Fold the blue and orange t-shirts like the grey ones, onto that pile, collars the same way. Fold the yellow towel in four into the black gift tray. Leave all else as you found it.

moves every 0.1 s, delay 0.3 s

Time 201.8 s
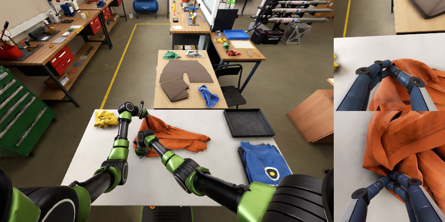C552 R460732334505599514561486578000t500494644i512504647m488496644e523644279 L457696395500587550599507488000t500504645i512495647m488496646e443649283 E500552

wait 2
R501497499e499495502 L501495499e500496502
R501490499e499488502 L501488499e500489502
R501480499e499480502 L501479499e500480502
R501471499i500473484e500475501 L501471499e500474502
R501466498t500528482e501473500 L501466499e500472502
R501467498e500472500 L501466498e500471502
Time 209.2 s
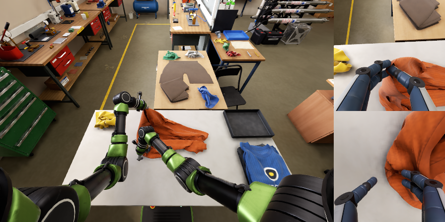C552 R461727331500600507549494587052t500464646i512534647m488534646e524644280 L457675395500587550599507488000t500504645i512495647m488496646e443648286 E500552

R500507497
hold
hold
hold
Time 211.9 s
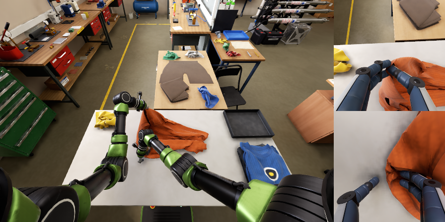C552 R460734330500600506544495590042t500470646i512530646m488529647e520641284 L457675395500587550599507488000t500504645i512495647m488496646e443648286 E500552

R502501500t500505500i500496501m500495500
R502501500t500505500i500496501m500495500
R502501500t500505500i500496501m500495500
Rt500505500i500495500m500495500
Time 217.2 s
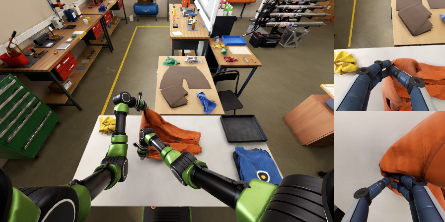C552 R461734331500600506545495589000t500497645i512509645m488506647e520641284 L457675395500586550599506488000t500504645i512495647m488496646e443648285 E500552

R539455505514508502500 L498482498504490493500
R538454507514508502500 L498481498504489493500
R538454508514508502500 L498481499504489493500
R537453509514509502500 L498479499504490493500
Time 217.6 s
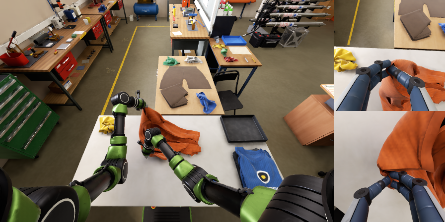C552 R471723333498598518550486585000t500497645i512508645m488506647e534651270 L457671395501585553600501497000t500504645i512495647m488496646e443649283 E500552

R537453509514509503500 L498478499504490493500
R536453510514508503500 L499478498503490493500
R535453511515508502500 L499477498503490493500
R534453512515508502500 L499476498504490493500
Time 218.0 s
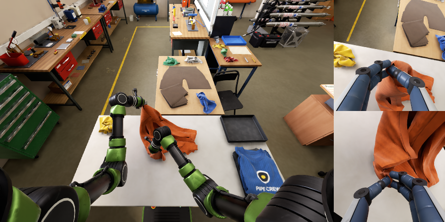C552 R485706337497594535560473576000t500497645i512508645m488506647e546656257 L456664395501582557599492510000t500504645i512495647m488496646e443650281 E500552

R534452513514508502500 L499475498504490493500
R533452513513508502500 L499475498504490493500
R533452514512507503500 L499474498504490493500
R532453516511506504500 L500474498503491493500
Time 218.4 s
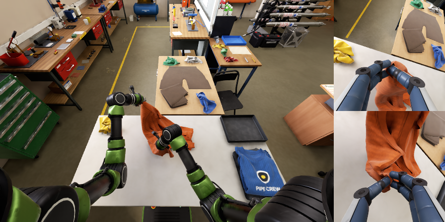C552 R495692340498588548566465566000t500497645i512508645m488506647e550657252 L455657395501580559597484520000t500504645i512495647m488496646e442651280 E500552

R531453518510505505500 L500472498503491493500
R531454519510505504500 L500471498503491493500
R530454521510505504500 L499471498504491492500
R529454522510505504500 L499470498504492492500
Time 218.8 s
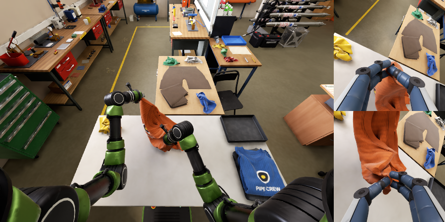C552 R506676346499580560573459555000t500497644i512508645m488506647e552658249 L454649395500578563592476530000t500504645i512495647m488496646e443651279 E500552

R529454523509505505500 L499469497504492493500
R529454524509505505500 L499468497503492493500
R528453525509505504500 L500468497503492493500
R527453525509505504500 L500468497503492492500
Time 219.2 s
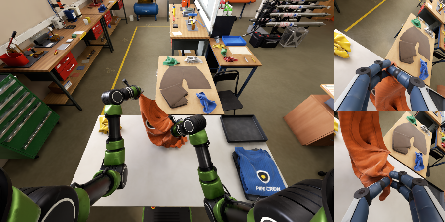C552 R516661353498573569578458547000t500497644i512508645m488506647e552657252 L454640395501576565587467537000t500504645i512495647m488496646e443651279 E500552

R525453525510505504500t500528481 L500467497503492492500
R524453525510505505500 L500466497504491492500
R522452524510505505500 L500465497504491492500
R521451524511506506500 L500464497504490492500
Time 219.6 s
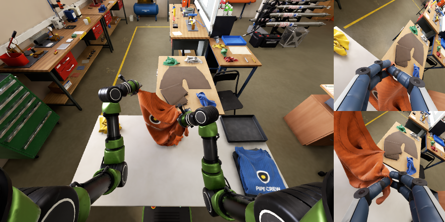C552 R526644363499565576583458537000t500497644i512508645m488506647e552656263 L454628394501573568579457544000t500504645i512495647m488496646e443650282 E500552

R520450524510505505500 L501463497504491492500
R518449524510504505500 L501463498504491492500
R517448524509503505500 L500462499504492491500
R517448523509503505500 L500462499503492491500
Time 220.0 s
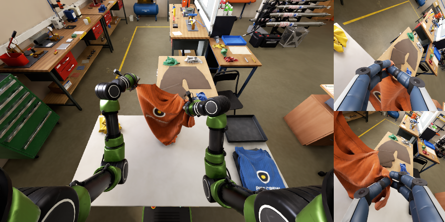C552 R533628372500555583587460527000t500497644i512508645m488506647e553653273 L454617394500570571569449550000t500504645i512495647m488496646e443648285 E500552

R516448523508503505500 L500461498504492491500
R515447523509503505500 L501460498504492491500i500527485
R513447522509503506500 L501459497504492491500
R512447522510503506500 L502458498504492491500
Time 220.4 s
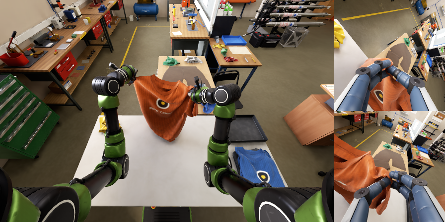C552 R538613379500548588590462521000t500497644i512509645m488506647e555649283 L454606394500568574560441554000t500504645i512495647m488496646e444646289 E500552

R509446522510503506500 L502456498504491490500
R507451520510502506500 L502459498504491490500
R504466513 L501472498
hold
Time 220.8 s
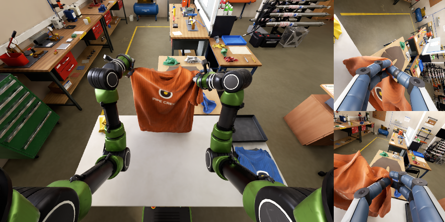C552 R543593388500538593594467513000t500497644i512509645m488506647e558640298 L454591394500564577547432556000t500504645i512495647m488496646e445640297 E500552

R500493500
R499497498501501500500
hold
hold
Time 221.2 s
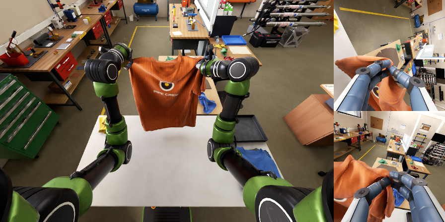C552 R545583393500531595595471510000t500497644i512509645m488506647e559636302 L455582393500562578538427557000t500504645i512495647m488496646e446638301 E500552

hold
L500499499
R500499498
L499498498
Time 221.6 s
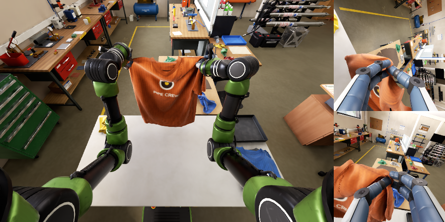C552 R545582393500531595595470509000t500497644i512509645m488506647e559636302 L455582393500562579538427557000t500504645i512495647m488496646e447638301 E500552

hold
hold
hold
hold
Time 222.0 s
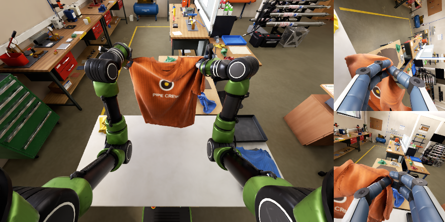C552 R545582393500531595595470509000t500497644i512509645m488506647e559637302 L455582393500562579538427557000t500504645i512495647m488496646e447638301 E500552

hold
hold
hold
hold
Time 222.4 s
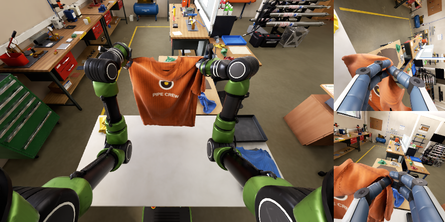C552 R545582393500531595595470509000t500497644i512509645m488506647e559637302 L454582393500562579538427557000t500504645i512495647m488496646e446637301 E500552

hold
hold
L500499498
hold
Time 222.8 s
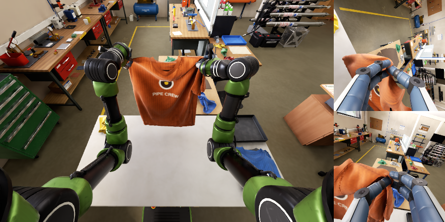C552 R545582393500531595595470509000t500497644i512509645m488506647e559637302 L454582393500562579538427557000t500504645i512495647m488496646e446637301 E500552

hold
hold
hold
hold
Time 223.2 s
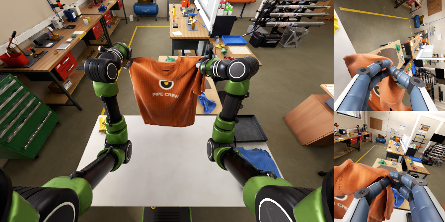C552 R545582393500531595595470509000t500497644i512509645m488506647e559637302 L454582393500562579538427557000t500504645i512495647m488496646e446637301 E500552

hold
hold
hold
hold
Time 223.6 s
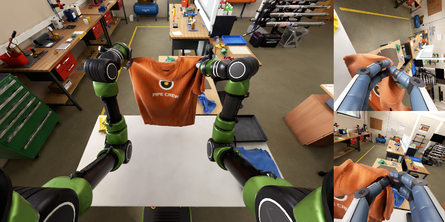C552 R545582393500531595595470509000t500497644i512509645m488506647e559637302 L454582393500562579538427557000t500504645i512495647m488496646e446637301 E500552

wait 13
R502499511 L498499511502500500500
R503499525 L497499525503500500500
R505499535500500499500 L496500535504500499500
R505500537 L496501537504500499500
R505500536500499499500 L496501535504500500500
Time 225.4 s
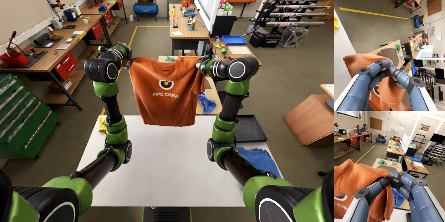C552 R545582394500531595595470509000t500497644i512509645m488506647e559636302 L454582394500561579538427557000t500504645i512495647m488496646e446637301 E500552

R505500533 L496501532504500500500
R504500530 L496500530504499500500
R504500529501500499500 L497500529504499500500
R503501529 L498501529
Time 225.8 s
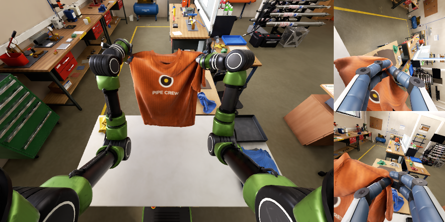C552 R546583406500531595595469510000t500497644i512509645m488506647e560632307 L453582406501559581538425554000t500504645i512495647m488496646e446635304 E500552

R503501529 L498502530502500500500
R503503527 L498502528502500500500
R502503524500500499500 L498503525502500500500
R502504518 L498503518
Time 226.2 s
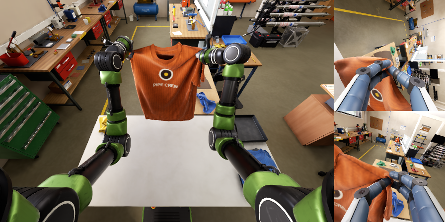C552 R548583417500531595594469510000t500497644i512509645m488506647e560628311 L452583417500556583538423552000t500504645i512495647m488496646e445632307 E500552

R501504512 L499504512502500500500
R501506505499500499500 L499507504
R500510500498499498500 L500510500500500500500
R500515496497499498500 L500516496
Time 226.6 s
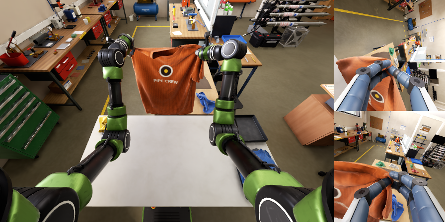C552 R548584425500531595594468510000t500497644i512509645m488506647e561624314 L452584426500554584538422550000t500504645i512495647m488496646e445629310 E500552

R500520494496499498500 L500521494498500500500
R500524493496499498500 L500524493
R500524493497500498500 L500524492498500500500
R500518494498500499500 L500518494
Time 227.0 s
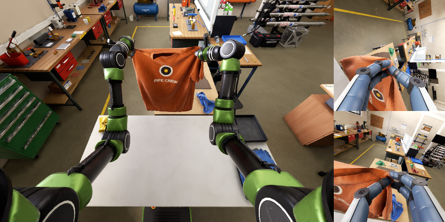C552 R549588427500533594593466512000t500497644i512508645m488506647e561624314 L452587428500554584538422550000t500504645i512495647m488496647e445630309 E500552

hold
L500503497
hold
hold
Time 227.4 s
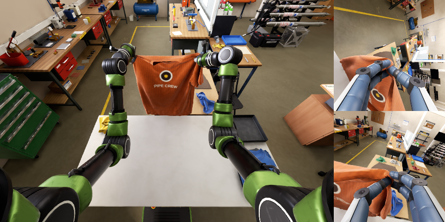C552 R549596425500537593593465514000t500497644i512508645m488506647e560627311 L452596426500556583538423552000t500504645i512495647m488496646e445635304 E500552

hold
hold
hold
hold
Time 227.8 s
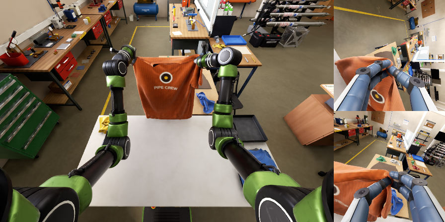C552 R549597425500537593593465514000t500497644i512508645m488506647e560627311 L452596426500556583538423552000t500504645i512495647m488496646e445635304 E500552

R500509493498500499500 L499508493499500500500
R500519487496499499500 L499519487497500500500
R500528479494499498500 L499529479496500500500
R500532472494499498500 L500533473496500500500
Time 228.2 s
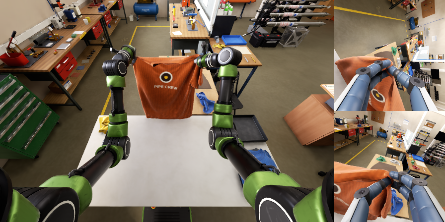C552 R549597425500537593593465514000t500497644i512508645m488506647e560627311 L452596425500556583538423552000t500504645i512495647m488496646e445635304 E500552

R500535466494499498500 L500535466496500500500
R500537461494499498500 L500537461496500500500
R500539456494499498500 L500539456495499500500
R500541452494499498500 L500541452495499500500
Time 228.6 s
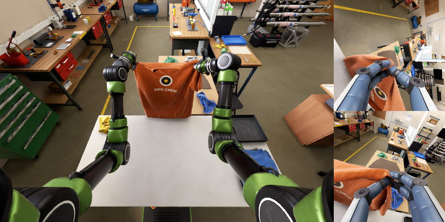C552 R549605420500542591592464516000t500497644i512508645m488506647e560632307 L451605420500559581538425555000t500504645i512495647m488496646e445639298 E500552

R499542449494499498500 L500542449495500500500
R499543447494499498500 L500543447495500500500
R500543446494499498500 L499544446495500500500
R500544445494499498500 L499544445495500500500
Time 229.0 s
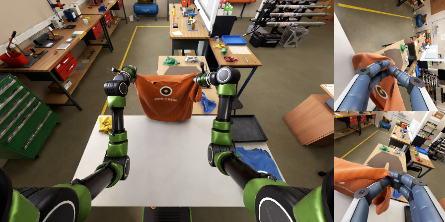C552 R549620404500549587591463520000t500497644i512508645m488506647e559644292 L452619405500564577538429559000t500504645i512495647m488496646e445650280 E500552

R500544445493499498500 L499544445495500500500
R499544446493499498500 L500544446496500499500
R499543449493498498500 L500544449496500500500
R500542451494498498500 L500543451495500500500
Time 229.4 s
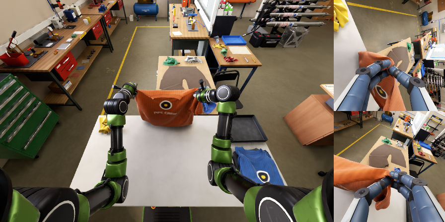C552 R549633389500554584590463523000t500497644i512508645m488506647e558650279 L451633390500567574538432562000t500504645i512495647m488496646e445655265 E500552

R500542454493498498500 L500542454494500500500
R500541455492499498500 L500541455493500500500
R500541457492499499500 L500541457493500500500
R500541457492498499500 L500542457492500500500
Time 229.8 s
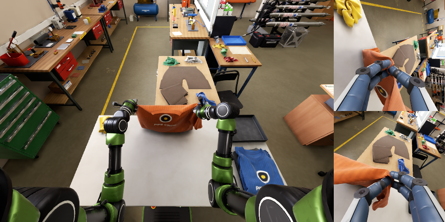C552 R548648373500560580589463528000t500497644i512508645m488506647e557656262 L451647373500571571538435565000t500504645i512495647m488496646e445658245 E500552

R500541457492498499500 L499542457492500500500
R499541457491498498500 L499541457492500500500
R499541457491498498500 L500541457492499500500
R499542457491498498500 L500542457492500500500
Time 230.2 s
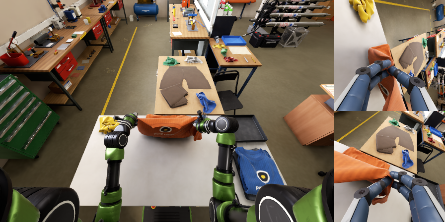C552 R548664356500567574587464533000t500497644i512508645m488506647e555658242 L451663357500577564538441571000t500504645i512495647m488496646e445656224 E500552

R500542457491498498500 L500542457492500500500
R500542458492498498500 L499542457492500500500
R500541458492498498500 L500542457492500500500m500523487
R500541457492498498500 L500542458492500500500
